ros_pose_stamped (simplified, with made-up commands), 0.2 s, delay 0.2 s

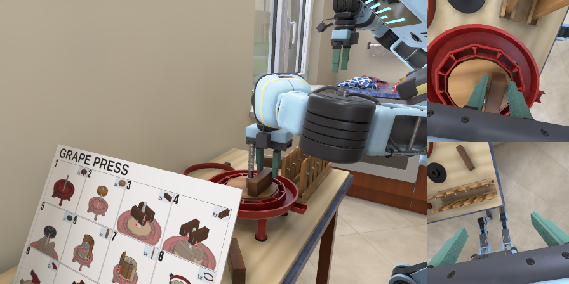R 412 -130 1175, 0 0 -100, 0 -100 0, 110. L 468 301 932, 0 0 -100, -100 0 0, 33. Base. Camera 149 1008 1264, 55 -78 -31, -82 -57 -1
right_pose: {position: {x: 0.4121, y: -0.1300, z: 1.1753}, orientation: {x: -1.000, y: 0.000, z: 0.000, w: 0.000}}
right_gripper: {position: 0.1100}
left_pose: {position: {x: 0.4676, y: 0.3006, z: 0.9318}, orientation: {x: 0.708, y: -0.706, z: 0.000, w: 0.003}}
left_gripper: {position: 0.0332}
base: {forward: 0.0000, left: 0.0000, turn_left: 0.000}

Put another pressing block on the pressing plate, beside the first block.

right_pose: {position: {x: 0.4121, y: -0.1301, z: 1.1753}, orientation: {x: -1.000, y: 0.000, z: 0.000, w: 0.000}}
left_pose: {position: {x: 0.4806, y: 0.2587, z: 0.9807}, orientation: {x: 0.647, y: -0.762, z: 0.001, w: 0.003}}
base: {forward: -0.0001, left: 0.0001, turn_left: 0.000}
